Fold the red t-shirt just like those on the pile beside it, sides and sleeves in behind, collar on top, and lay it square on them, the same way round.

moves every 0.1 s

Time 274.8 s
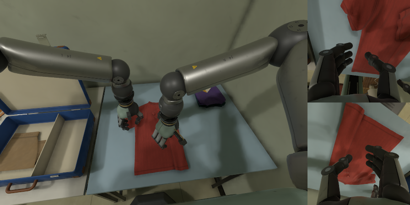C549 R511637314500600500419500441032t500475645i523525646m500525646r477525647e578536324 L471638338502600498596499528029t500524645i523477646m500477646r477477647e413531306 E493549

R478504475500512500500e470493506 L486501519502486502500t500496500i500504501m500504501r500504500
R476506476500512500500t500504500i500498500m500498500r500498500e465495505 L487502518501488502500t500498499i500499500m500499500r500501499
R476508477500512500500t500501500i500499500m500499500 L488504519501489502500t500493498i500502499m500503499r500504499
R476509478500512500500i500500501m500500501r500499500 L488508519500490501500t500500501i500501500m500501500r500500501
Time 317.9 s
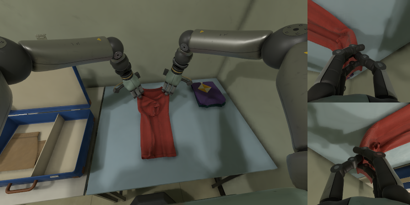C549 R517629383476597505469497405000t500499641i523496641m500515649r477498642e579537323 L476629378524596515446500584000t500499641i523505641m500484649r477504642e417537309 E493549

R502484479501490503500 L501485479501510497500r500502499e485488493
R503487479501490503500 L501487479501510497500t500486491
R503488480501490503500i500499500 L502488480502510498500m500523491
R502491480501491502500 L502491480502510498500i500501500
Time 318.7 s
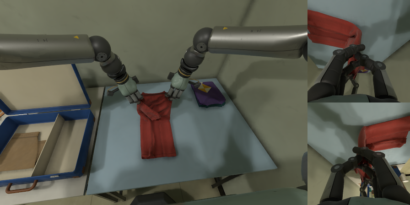C549 R519621367469595503496502400000t500500641i523495641m500516649r477497642e596531316 L478621362533594513471496596000t500499641i523505641m500483649r477506641e402530302 E493549

R502496482503494501500 L502496482502506499500
R502497483503494501500m500477491r500498500 L502496483502506500500
R502497483503494501500e508497494 L501497484503506500500
R501498484502495501500i500499500 L501498484503505499500
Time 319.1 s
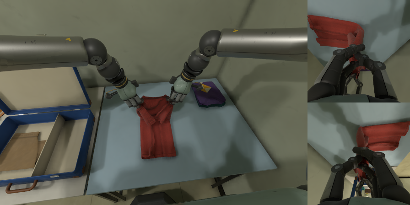C549 R520620359468594505505507400000t500500641i523495641m500516649r477496642e602531312 L479620355534593514480493598000t500499641i523506641m500483649r477506641e398529299 E493549

R501498486502496501500t500514492r500498499 L500498486502504499500
R500499491 L500499491
Rt500514491
Rt500514491m500476491
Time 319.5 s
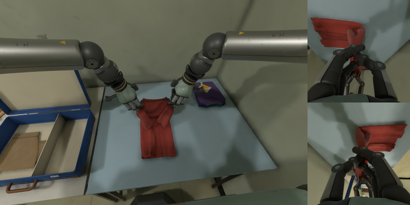C549 R520619356466594506509509401000t500501641i523494641m500516649r477495642e604531311 L480619351535592514484491598000t500499641i523506641m500483649r477506641e396529298 E493549

hold
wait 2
Ri500499500
R500499500 L500499499
hold
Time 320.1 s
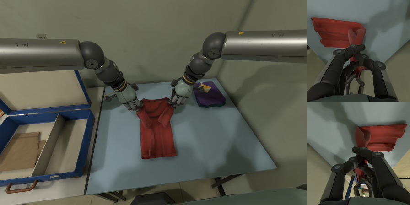C549 R520619356467594506509509401000t500501641i523494641m500516650r477495642e604531311 L480620351535592514484491598000t500499641i523506641m500483649r477506641e396529298 E493549

Rr500498499
R499499499
hold
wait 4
R501499493502498499500 L500499493502502501500
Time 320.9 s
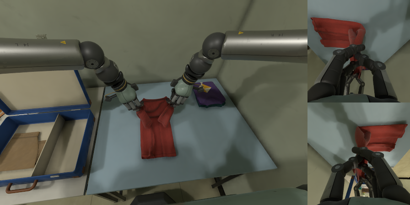C549 R520620356467594506509509401000t500501641i523493641m500516650r477495642e604531311 L480620351535592514484491598000t500499641i523506641m500483649r477506641e396529298 E493549

R501499487503496498500 L500499487504504501500
R501500484503495498500 L500500484504504501500
R501501484503495498500 L500501483504504502500e497496497
R502502483503495498500 L501502483505505502500e500496498
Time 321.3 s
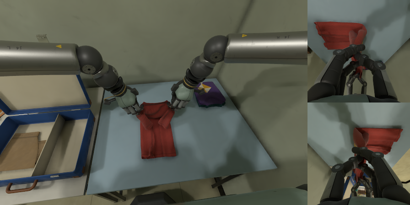C549 R521620351469595508516513402000t500501641i523493641m500516650r477495642e606530309 L480620345534592518490485598000t500499641i523506641m500483649r477506641e394528297 E493549

R502503482504494498500 L501503483505505502500e498498498
R502504481504494498500 L501504481505505502500
R502504481504494497500 L501504480505505502500
R502505480504493497500 L501505480505506503500
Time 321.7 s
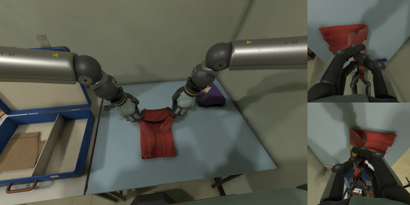C549 R522622343471595511525518405000t500501641i523493641m500516650r477495642e608530308 L480622338533592522498477597000t500498641i523506641m500483649r477506641e393527295 E493549

R501506480505493497500t500514491 L501507481506506503500
R502509480505494497500 L502509480506506503500
R502512480506494496500e498500502 L502512479506505504500
R501515480507493496500e496501504 L502514479507505504500
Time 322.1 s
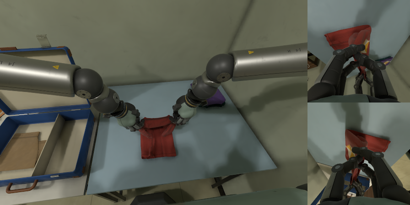C549 R523626335475595516535525410000t500501641i523493641m500516650r477495641e609530307 L481626330530591528508469595000t500498641i523506641m500483649r477506641e394528297 E493549

R501516481507493496500 L501516480507506504500
R501518481506494496500 L501518481506506504500e509506508
R501518481506494496500t500514491 L502518482506505503500
R501517483507494497500 L502517483507505503500
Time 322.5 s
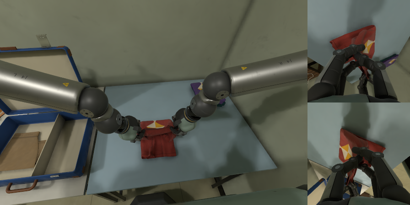C549 R524634327479595523546531417000t500501641i523493641m500516650r477495641e606533310 L482634322527590535518460590000t500498641i523506641m500483649r477506641e398531300 E493549

R501517483507494497500 L501517483507505504500
R501516484506495497500 L501516484506504504500
R501515485506496497500e492517509 L501516486505503503500
R501516486506496498500e494523508 L501516487505503502500
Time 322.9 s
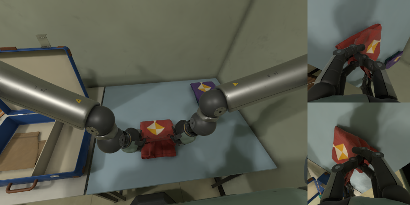C549 R524642321480593531553537424000t500501641i523493641m500516650r477494641e602539314 L482642316525588541526453585000t500498641i523506641m500483649r477506641e404537305 E493549

R501516487506496498500e494522507 L501515487505503502500
R501514488506496498500 L501514488505503503500
R501514488506496498500 L501514489505503503500
R501513489505497498500e494522504 L501513490505503502500
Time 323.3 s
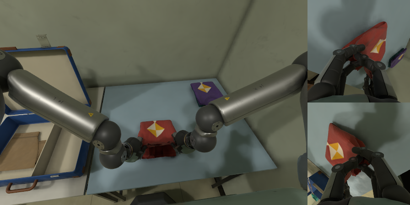C549 R525649316481591538559542431000t500501641i523493641m500516650r477494641e599548317 L483649311523585547532448579000t500498641i523506641m500483649r477506641e411543309 E493549

R500512491504497498500e499526501 L501512491504502502500e509521504
R500511492504497499500 L500511492504502502500e505522503
R501510493504498499500 L500510494503502502500e502520500
R500505495503499499500 L500505496502501501500
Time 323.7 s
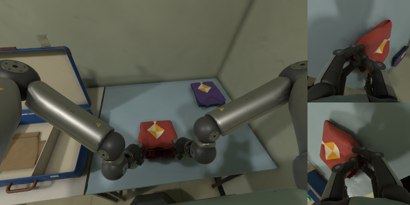C549 R525654313481588543562544436000t500501641i523493641m500516650r477494641e597557318 L483654308522583550536445575000t500498641i523506641m500483649r477506641e414552310 E493549

hold
hold
hold
hold
hold
hold
L500499499
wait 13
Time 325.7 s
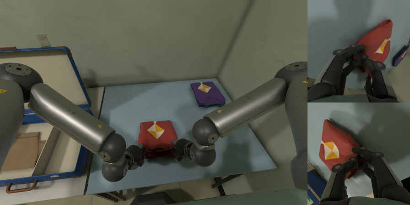C549 R525655313481588543563545436000t500501641i523493641m500516650r477494641e596557318 L483655308522583551536444575000t500498641i523506641m500483649r477506641e414553310 E493549

R501502497498500500500t500513492r500499500 L500502497499500501500t500488492
R503504494497499499500t500508495i500504501m500480492r500503501 L499505494497501502500t500493496i500497501m500520493r500497502
R504505494497499499500t500495501i500512504m500489495r500511504 L498506493496501502500t500506502i500488504m500511496r500488505
R503504493497499499500t500491504i500513505m500490497r500512505 L497506493496501502500t500510504i500488505m500510497r500487505
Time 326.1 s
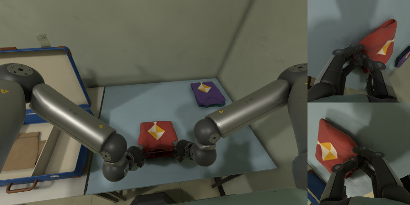C549 R526656311482590540564542435000t500500641i523497643m500516650r477497643e599558317 L483657306521585548538448577000t500499641i523502643m500483649r477503643e415554310 E493549

R503504494497500499500t500486504i500513504m500494496r500514504 L497505493497501501500t500515504i500487504m500506497r500486504
R503504494496500499500t500489504i500507502m500492496r500507502e510507494 L497504493497501501500t500511504i500494502m500508497r500494502
R504503494495499499500t500488503i500507501m500497497r500506501e511504492 L497503493495501502500t500512502i500494501m500503497r500494501
R504503494495499499500i500503500m500498498r500502500e508500495 L497502493494502503500t500506501i500497500m500501499r500498500
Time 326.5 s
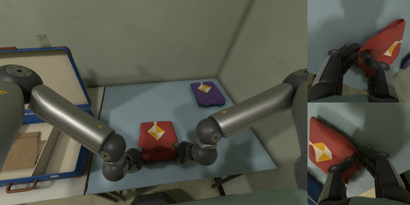C549 R528658309483592534565537433003t500487645i523509646m500509646r477509647e603560315 L482659304520589542540454579004t500513645i523491647m500491646r477491647e414554310 E493549

R504502495495499499500t500494500i500505500m500504500r500505500 L497502494494502503500t500504500i500495500m500495500r500495500
R503502495495499498500t500501499i500502500m500503501r500502500 L497502494494501503500t500499499i500498500m500497501r500498500
R504502495495500498500t500499499i500505500m500507501r500505500 L497501494494501503500t500502499i500495500m500494501r500495500
R504501495495500498500t500501499i500502500m500504501r500502500 L496500494494501503500t500500499i500498500m500497500r500498500
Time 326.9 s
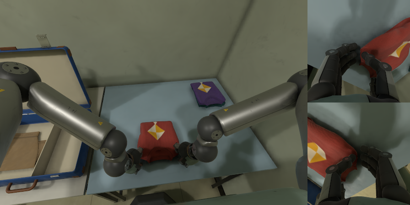C549 R530660307485595527566530431011t500484645i523513646m500512646r477513647e604559314 L480660301516593533544463582011t500516645i523487647m500487646r477487647e414552310 E493549

R504500494495499499500t500497499i500505500m500506500r500505500 L496500494494501502500t500504500i500495500m500495500r500495500
R504500494495499499500t500499500i500501500m500502500r500502500 L497500494495501502500t500501500i500498500m500498500r500498500
R504500494495500498500t500496500i500504500m500505500r500504500 L497500493496501502500t500505500i500495500m500495500r500495500
R504500495495500498500t500498500i500502500m500502500r500502500 L496500493496501502500t500502500i500498500m500498500r500498500
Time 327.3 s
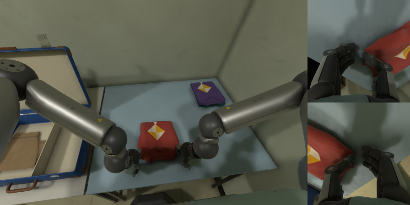C549 R532660304487597519567523430017t500482645i523516646m500517646r477517647e605558313 L479660298514596525546471584018t500518645i523483647m500483646r477483647e413551310 E493549

R504499495495499499500t500495500i500505500m500505500r500505500 L495500493495501502500t500505500i500495500m500495500r500495500
R505498495495499499500t500493500i500507500m500507500r500507500 L496499493495501502500t500507500i500493500m500493500r500493500
R505495497495500498500t500491500i500508500m500508500r500508500 L496494494496500502500t500508500i500492500m500492500r500492500
R505490499496500497500 L494489495497500502500
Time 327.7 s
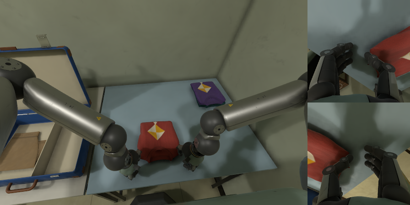C549 R535659303489599512568516429030t500476645i523523646m500524646r477523647e607556312 L477660296511598518548479585031t500525645i523476647m500476646r477476647e412549309 E493549

R505487500496500497500t500496500 L493487496497501501500
R506486500495499497500t500499500m500501500r500501500 L493486496496501501500i500499500m500499500
R507485500495500497500t500499500i500502500m500501500r500502500 L491484497495499502500t500502500i500499500m500499500r500499500
R507485500495502497500t500498500m500502500 L490484498496498502500i500499500m500499500r500499500
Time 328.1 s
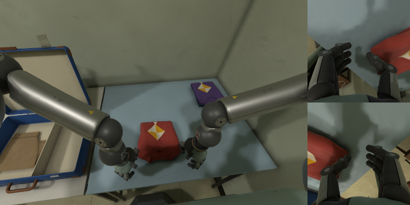C549 R538654303493600505569508428037t500472645i523527647m500527646r477527647e608550311 L474653294509599512548485586037t500528645i523473647m500473647r477473647e409543308 E493549

R507485502497504498500i500502500r500502500 L490484499497497501500r500499500
R508485504499506498500 L489484500497495501500t500501500i500499500m500499500r500498500
R508485505499507498500t500498500i500502500m500502500r500502500 L487484501497493502500t500501500i500499500m500499500e488483492
R507485508499507499500e506487495 L486485502498493502500r500499500e488483491
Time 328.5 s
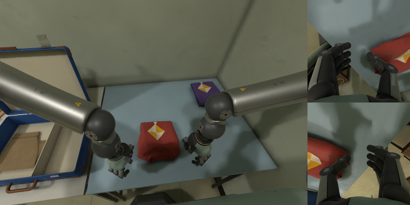C549 R542647305496600502563504423040t500470645i523529647m500528647r477529647e611546309 L469646295506599508542490590039t500529645i523472647m500472647r477472647e404536305 E493549

R507486511500508499500t500497500i500503500m500503500r500503500 L486485503498494501500e485485489
R507487512500508499500t500498500i500501500m500501500r500501500 L485485504497494501500t500501500i500499500m500499500r500499500
R507487513499507499500t500497500i500503500m500503500r500503500 L484486506497493502500
R506487515499507499500t500498500i500501500m500501500r500501500 L484486507498493502500t500501500i500499500
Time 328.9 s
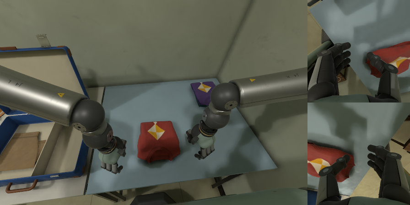C549 R545641310497600501554502416045t500468645i523531647m500531647r477531647e614541306 L462640297503600505533494594041t500530645i523472647m500471647r477471647e397530299 E493549

R506489516500507499500t500497500i500503500m500503500r500503500 L485487508498494501500
R506490517500507499500t500498500i500501500m500501500r500501500 L485489509498495501500t500501500i500499500m500499500
R505491517499506499500t500497500i500503500m500503500r500503500 L485490509498495502500
R504491517500506499500t500498500i500502500m500502500r500501500 L485491509498495502500
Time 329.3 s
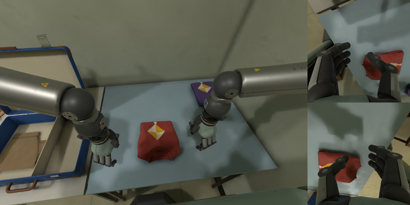C549 R548637318499600500545501411049t500466645i523533647m500533646r477533647e615539304 L456635301501600502525498597042t500531645i523471647m500471647r477471647e391526294 E493549

R504493515500505499500t500498500i500503500m500503500r500503500 L486492509499495501500
R503495513500504499500t500498500r500502500 L488494507499496501500
R501497507i500501500m500501500 L493496503
L498498501
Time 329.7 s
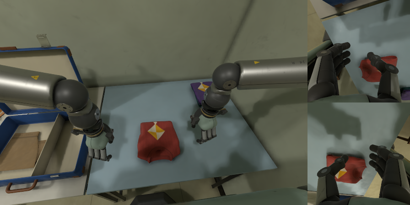C549 R549635324500600500539500408053t500464645i523535647m500535646r477535647e615538304 L451632304500600500520500598043t500531645i523471647m500471647r477471647e388525291 E493549

L500499499500500500500
hold
L501500499t500501500i500499500m500499500r500499500
R497500500500497501500 L504501502501503499500
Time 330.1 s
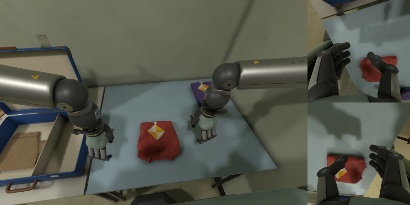C549 R549635324500600500540500408054t500463645i523535647m500535646r477535647e615538304 L451632304500600500520500598043t500531645i523470647m500470647r477470647e388525291 E493549

R494501501500493502500t500501500 L508502505501507498500
R492502502501491502500e495498504 L511503506502509497500
R491502502501490502500 L512504507502510496500t500501500r500499500
R491502501501489503500 L512504507502510496500
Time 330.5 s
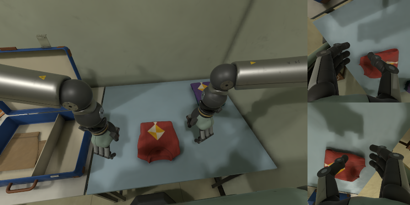C549 R545636325496600501553502415053t500464645i523535647m500535646r477535647e613538305 L456634307505600502534496594044t500532645i523470647m500470647r477470647e389527293 E493549

R491504500501488504500 L513505507502511496500
R491504500501488503500i500499500m500499500r500499500 L513505506503512496500e504504504
R491504501501487503500t500501500 L514505506503512496500t500501500i500499500m500499500
R491505500501486504500t500503500i500498500m500498500r500498500 L513506507503512495500
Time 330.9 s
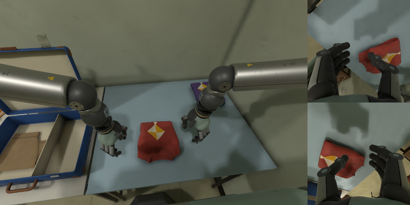C549 R541638326491600501568507427052t500464645i523534647m500534646r477534647e613539306 L462637311511599504550490586045t500532645i523469647m500469647r477469647e390529295 E493549

R491506499501486504500t500501500i500499500m500499500r500499500 L513507506503513495500
R491506499502486504500 L512508505502514495500
R491506500502486504500i500499500r500499500 L512508505502514495500t500501500i500499500m500499500r500499500
R492507499501486504500 L511508504503513495500
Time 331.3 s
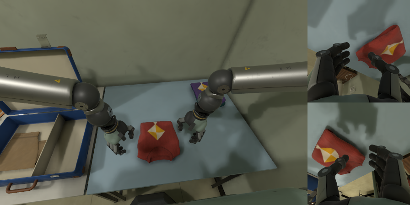C549 R537641326485599500582512444051t500465645i523534647m500534646r477534647e613542306 L468640314520598505566483574046t500533645i523469647m500469647r477469647e390533296 E493549

R492508498501485504500m500499500 L511508503503514495500
R493508498501485504500t500501500 L510509502503514495500r500499500
R493508499501485504500e499503501 L509509502503514495500t500501500i500499500m500499500r500499500e500508502
R494507498502486505500e502503499 L508509501504513495500
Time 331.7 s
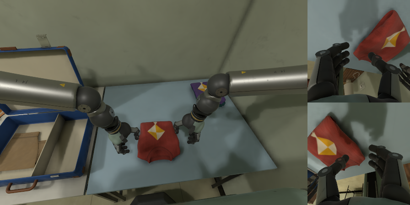C549 R534645325479598498592518464050t500466645i523533647m500533647r477533647e613544307 L473645315528596504578475557048t500534645i523468647m500468647r477468647e390537296 E493549

R495507498503486505500e503505498 L507509499504513495500r500499500
R496509496503487505500 L506509497505513496500
R497509495503487506500 L505509497506513496500
R498509495504488506500 L504509497505512496500
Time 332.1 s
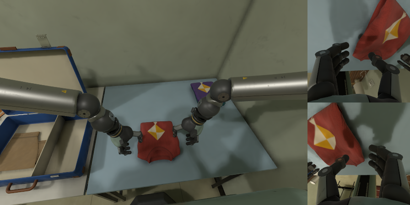C549 R532649324472596497595527484049t500466645i523533647m500533647r477533647e616547305 L475649315534594505586466538048t500534645i523468647m500468647r477468647e389541296 E493549

R498509495504488506500 L503509497505511496500
R498510493503489506500 L503510496505511496500
R497510493503489505500 L504510497505511497500e495515498
R496510494503490504500 L505510498504510497500e496521498
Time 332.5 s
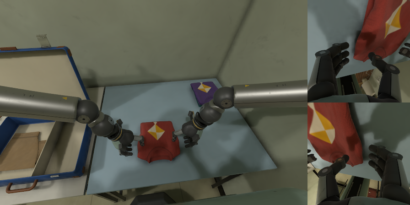C549 R531654322465594496594535503049t500466645i523533647m500533647r477533647e619551302 L477654314540592505589460520048t500534645i523468647m500468647r477468647e386547295 E493549

R495510495502491504500 L506510499504509497500
R492510494501494503500 L509510499503506498500
R489509494501496502500i500499500m500499500r500499500 L512509500502504499500r500501500
R491506496 L509506500
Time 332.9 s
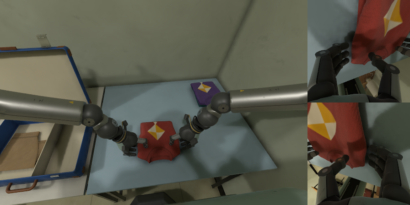C549 R527658320462592495592539511049t500466645i523533647m500533647r477533647e618554303 L482658314543590505590457511048t500534645i523468647m500468647r477468647e388552297 E493549

R494502498t500501500i500498500m500498500r500498500 L505502499t500499500i500501500m500501500
R496499499t500503500m500499500 L502499499t500497500i500502500m500502500r500502500
R496499498t500507499i500497500m500497500r500497500 L503499499t500499500m500501500
R495500498t500501500i500499500m500499500r500499500 L504500500t500498500m500501500
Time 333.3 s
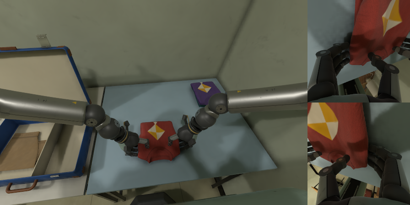C549 R526659319462592495592539511044t500469645i523531647m500531647r477531647e616555305 L483658314543590505590457511046t500533645i523469647m500469647r477469647e389553298 E493549

R495500499t500504499i500497499m500497499r500497499 L504500500t500495499i500503499m500503499r500503499
R495500499t500499500i500498500m500498500r500498500 L504500500t500499500i500501500m500501500r500501500
R495500499t500501500 L504500500t500496500i500502500m500502500r500502500
R495499499t500502500 L503500499t500500501r500501500
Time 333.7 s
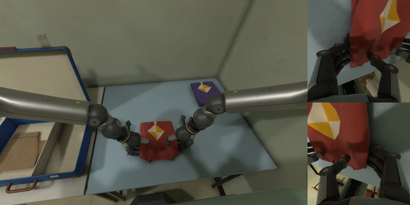C549 R523659319462592495592539511041t500470645i523529647m500529646r477529647e615555306 L485659315543590505590457511041t500530645i523471646m500471646r477471646e391554299 E493549

R496499499t500505500i500498500m500498500r500498500 L503500499t500499500i500501500
R496500498t500500501i500499500m500499500r500499500 L503500499t500495499i500503500m500503500r500503500
R496500498t500503500i500498500m500498500r500497500 L503500500t500499500i500501500m500499500r500500501
Rt500498500i500499500m500499500r500499500 Lt500496500i500502500m500501500r500502500
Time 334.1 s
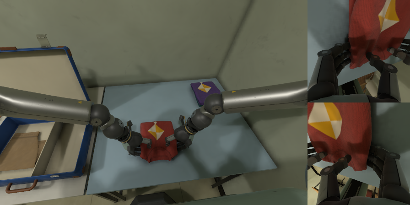C549 R522659319462592495592539511037t500472645i523528647m500528646r477527647e613556307 L486659315543590505590457511038t500528645i523473646m500472646r477472647e392554300 E493549

Rt500499500 L500499499t500502500i500499500r500500501
R500499499 Li500499500r500501500
Lt500502500i500499500
Lr500500499
hold
R500499499t500497500i500503500m500503500r500504500 L499499499t500504500i500497500m500497500r500496500
R502498500t500496500i500504500m500504500 L497498499
R504497500t500497500i500503500m500503500r500503500 L496497498
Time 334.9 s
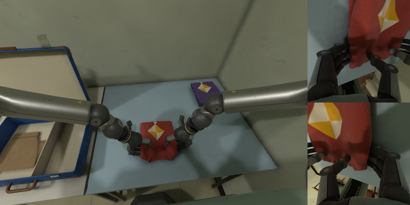C549 R522659319462592495592539511042t500470645i523529647m500529646r477529647e614555307 L486658315543590505590457511042t500531645i523470646m500471646r477471647e392554299 E493549

R504496499t500495500i500505500m500505500r500505500 L496497498t500505500i500495500m500495500r500495500
R504496499t500497500i500502500m500502500r500502500 L495497499t500503500i500497500m500497500r500497500
R504497500t500494500i500505500m500505500r500505500e500495500 L495496499t500506500i500495500m500494500r500494500
R503497500t500497500i500502500m500502500r500502500 L495496499t500503500i500498500m500498500r500498500
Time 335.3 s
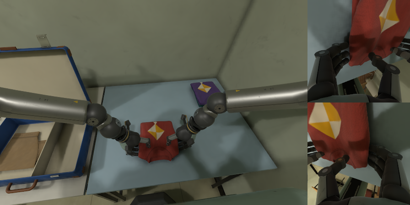C549 R524658319462592495592539511049t500466645i523533647m500533646r477533647e615554306 L484657314543590505590457511050t500535645i523467646m500467646r477466647e390553298 E493549

R503497500t500495500i500505500m500505500r500505500 L496497498t500505500i500495500m500495500r500495500
R505493501500501499500t500498500i500502500m500502500r500502500 L495495498t500507500i500493500m500493500r500493500
R506484504499504497500t500495500i500505500m500505500r500505500 L493489498499498500500i500493500
R507478507499506495500t500497500i500502500m500502500r500502500 L491485498499497501500
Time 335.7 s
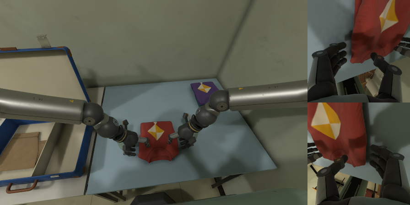C549 R526655320463593495593537508056t500462645i523536647m500537646r477536647e616552305 L482655314543590505589457513063t500541645i523460646m500460646r477460647e387551296 E493549

R507476508498507494500t500494500i500505500m500505500r500505500 L489483498499497502500t500503500
R506479508498509494500t500498500i500502500m500502500r500502500 L489482498498497502500
R504484507498510495500t500495500i500505500m500505500r500505500 L488483498498496502500
R503489506498510496500t500495500i500505500m500505500r500505500 L489484497498495502500m500499500r500499500
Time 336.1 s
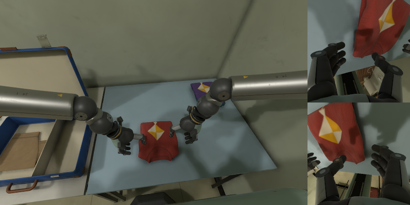C549 R529646324470595497595530495064t500458645i523540647m500540646r477540647e616546305 L477648313540592505590460518067t500543645i523458646m500459646r477458647e384546293 E493549

R502491506498511496500 L488485497498494502500
R501492506498512497500t500498500i500501500m500501500r500501500 L488486497497493503500t500501500i500499500
R501492506499513497500t500498500i500502500m500502500r500502500 L488486497497492503500m500499500r500499500
R502492506499514497500t500498500i500502500m500502500r500502500 L488486496497491503500t500502500i500498500m500498500e497486494
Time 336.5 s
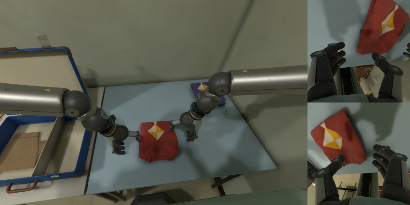C549 R530642327475597499594524476071t500455645i523544647m500544646r477544647e614544306 L472642312536593505589464530068t500544645i523458646m500458646r477458647e381541290 E493549

R502492506499514497500e493492504 L487485496498491503500r500499500
R502493506498514496500t500498500 L487485496497491503500r500498500
R501493506498514496500 L487486496497491504500
R500494506498514497500t500498500i500501500m500501500r500502500 L488487496497490504500t500502500i500499500m500499500r500498500
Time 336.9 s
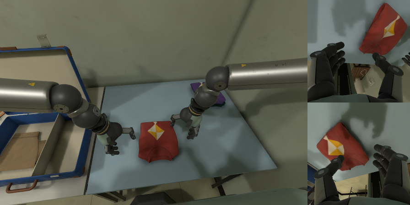C549 R531639331480598502588519456075t500453645i523545647m500546646r477545647e611541308 L466635311530595506585470544071t500545645i523457646m500457646r477456647e379535287 E493549

R501495505499514497500 L488487496497490503500
R501495505499514496500i500502500m500502500 L488487495497490503500i500498500m500498500
R501494505498514496500 L488487495497490504500r500499500
R500495505498514497500t500499500r500501500 L488489496497491504500t500501500
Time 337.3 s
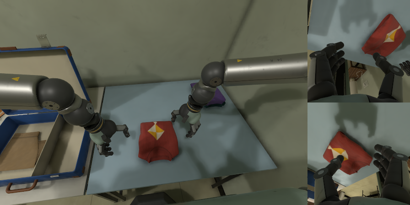C549 R532637333485599503577513437077t500452645i523547647m500547647r477547647e608539310 L460629309525597506578476558073t500546645i523455646m500455646r477455647e378530284 E493549

R501496504499514497500i500501500 L489490495497491503500r500499500
R501497503499514496500t500499500 L490490495497491503500t500502500i500499500m500499500r500499500
R500496503498514496500 L490491495498491503500
R500497503498514497500t500498500i500501500m500501500r500501500 L490492495498491503500i500498500m500498500r500498500
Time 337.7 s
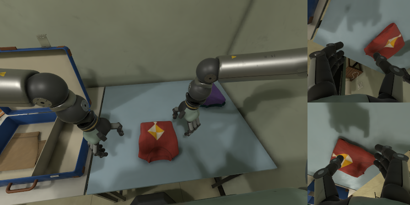C549 R532636335491600503562508422078t500451645i523547647m500547647r477547647e604538313 L455625308519598505570482569075t500547645i523455646m500454646r477455647e376527281 E493549

R500498502499513497500 L491494495497491503500m500499500
R500498501499512497500t500499500i500501500 L492495495497492503500t500501500m500499500
R501498501499511497500m500501500r500501500 L493495495498492503500m500499500
R500498501499511497500t500499500i500501500e491496505 L493496495498493503500t500502500i500499500r500499500
